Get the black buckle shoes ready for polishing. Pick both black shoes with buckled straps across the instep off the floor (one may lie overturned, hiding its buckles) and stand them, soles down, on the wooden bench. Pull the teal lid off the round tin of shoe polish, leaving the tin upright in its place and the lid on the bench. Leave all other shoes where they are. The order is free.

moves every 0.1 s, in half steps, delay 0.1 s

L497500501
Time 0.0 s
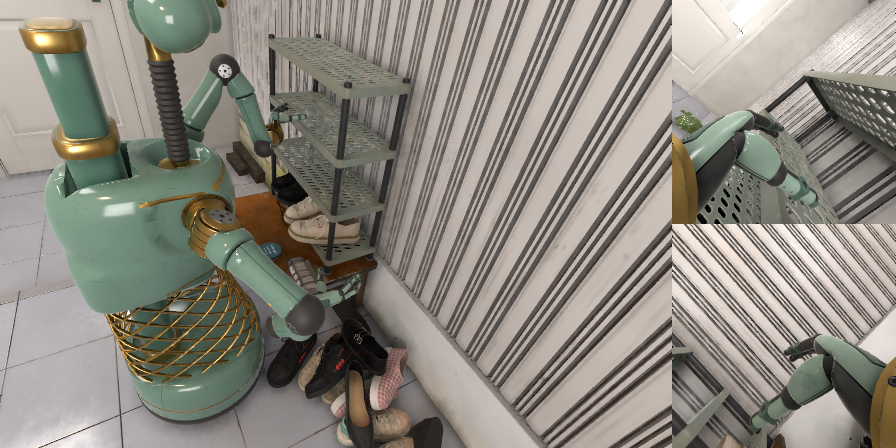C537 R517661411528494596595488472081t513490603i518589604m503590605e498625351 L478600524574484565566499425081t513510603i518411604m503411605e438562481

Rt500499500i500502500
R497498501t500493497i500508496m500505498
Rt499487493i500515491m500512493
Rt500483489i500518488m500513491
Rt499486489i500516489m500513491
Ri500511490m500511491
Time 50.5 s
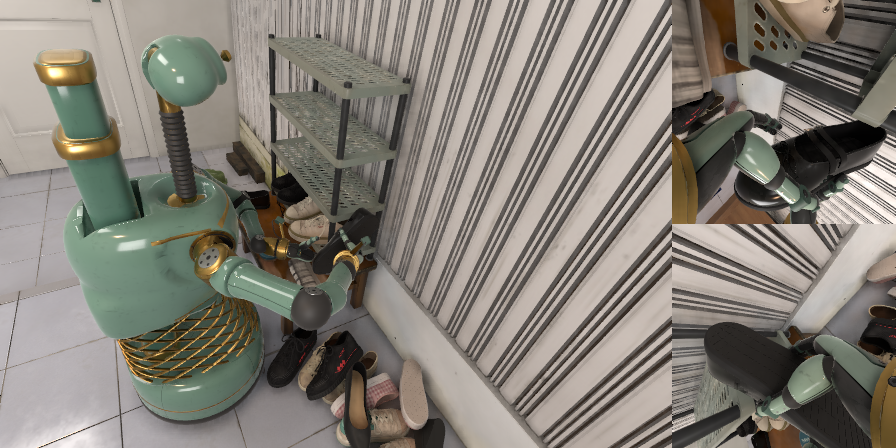C537 R525659443478496597556581517069t512502606i518584605m503582606e500621351 L511669443580446474442419488081t512511602i518409602m504406602e435670496

L526482492496504500500t500508498i500495499m500498500
L516488494496502500500t500517496i500488497
L508492497t500519495i500488496
Lt500507497i500496498
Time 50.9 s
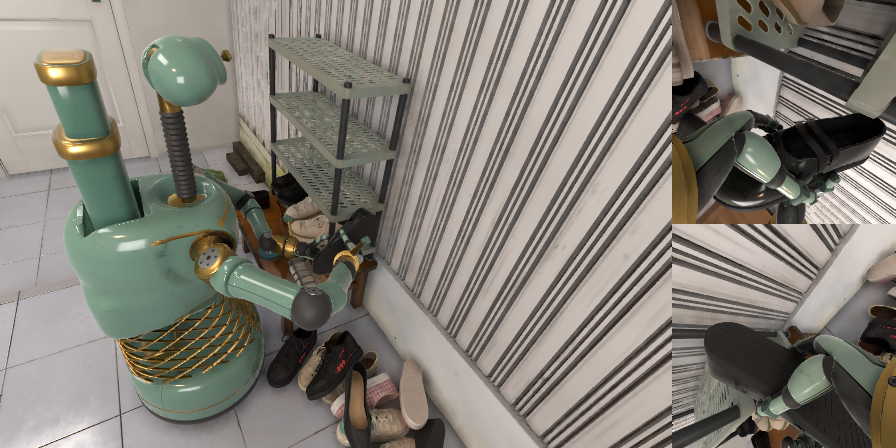C537 R525659443478496597556581517069t512501606i518584605m503582606e500621351 L516665442579445474442419492081t513512602i518407602m504407603e440668494

Lt500502499
Lt500497502i500505503m500504502
hold
Lt500495502i500506503m500505502
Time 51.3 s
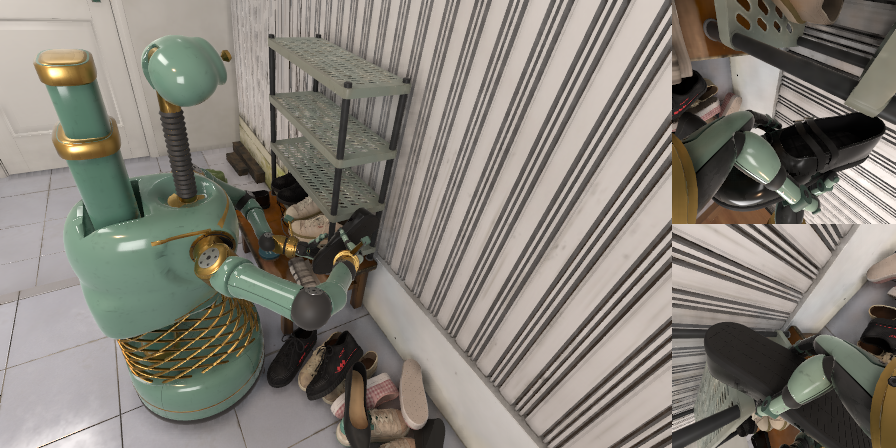C537 R525659443478496597556581517069t512501606i518584605m503582606e500621351 L516665442580445474442419492081t513515601i518407602m504408604e440668494

Lt500494502i500507502m500504501
Lt500495502m500504501
Li500503501m500499500
Li500506500
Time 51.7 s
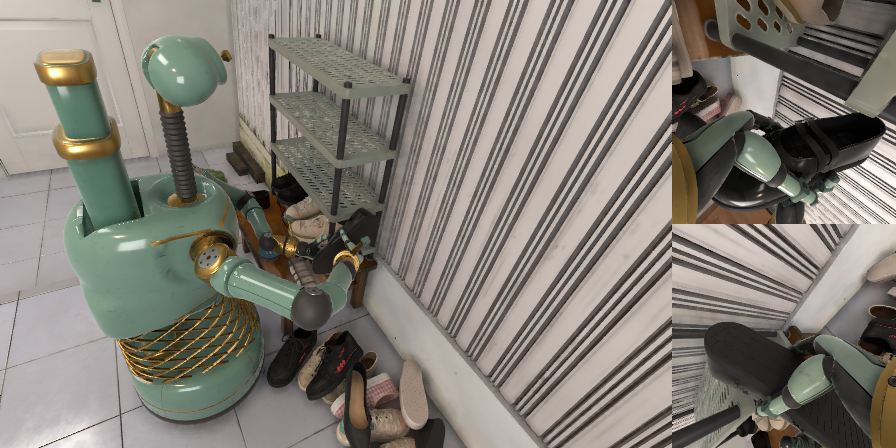C537 R525659443478496597556581517069t513501606i518584605m503582606e500621351 L516665442580445474442419492081t513509604i518415605m504411605e440668494

Lt500498501
Lt500494501i500499500
Lt500495500i500498500
Lt500496500
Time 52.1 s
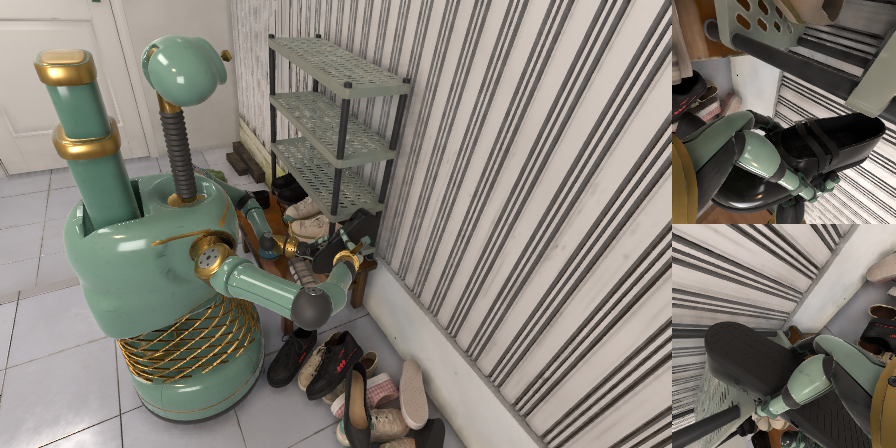C537 R525659443478496597556581517069t513501606i518584605m503582606e500621351 L516665442580445474442419492080t513505605i518415605m504410605e440668494

Ri499479502 Li500501500
hold
Lt500499500
hold
hold
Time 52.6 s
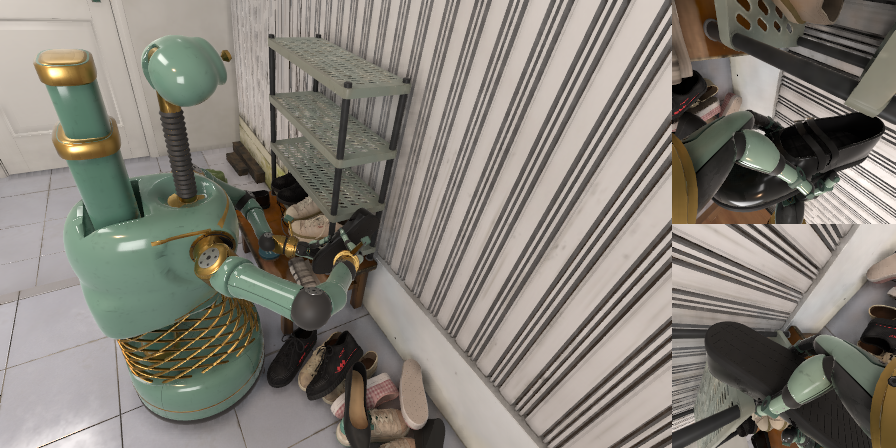C537 R525659443478496597556581517069t513502606i517584605m503582606e500621351 L516665442580445474442419492077t513502605i518415605m504410605e440668494

Lt500500499
Lt500497500
Lt500496500
Lt500496500
Lt500496500
Rt501538497m501479499 Lt500493500i500507501m500503500
Lt501476498i499519502m500509501
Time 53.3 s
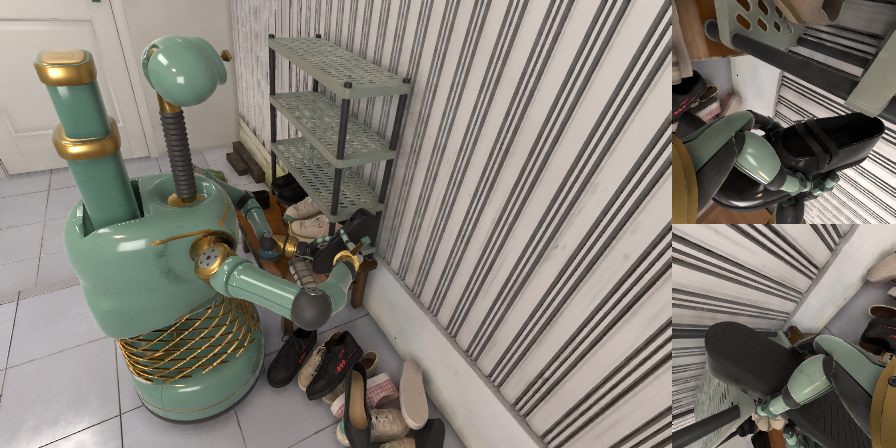C537 R525659443478496597556581517069t513502606i517584605m503582606e500621351 L516665442580445474442419492072t513497605i518415605m504410605e440668494

Lt502460492i499530501m500515501
Lt503456489i499533500m500516501
Lt504454486i499535497m500519500
Li499536497
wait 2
Rt500519501i499489502m501489500
Rt499500500i500500501m500499500
Rt500499500i500501500m500501500
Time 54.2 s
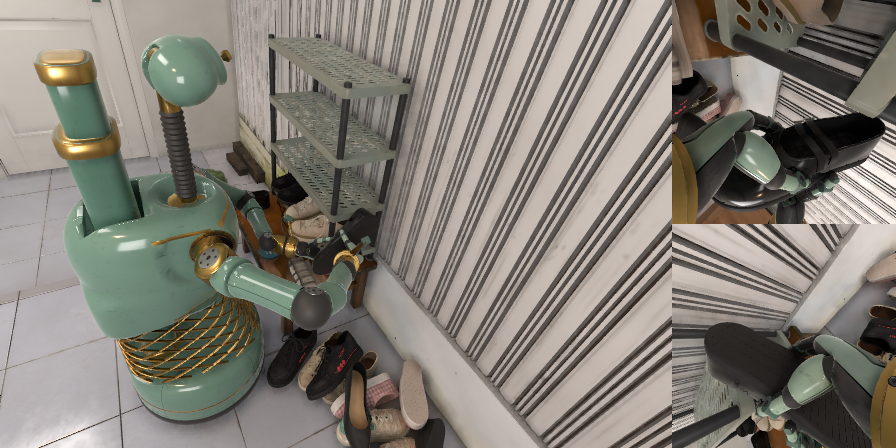C537 R525659443478496597556581516072t512500605i518587604m503583607e500620351 L516665442580445474442419492067t513495605i518418605m504414605e440668494

Rt500499500i500501500m500503500
Rt500499500i500501500m500504500
Rt500494498i500505498m500509497
Rt501486494i500507496m500510495
Rt501485493i500505496m501507496
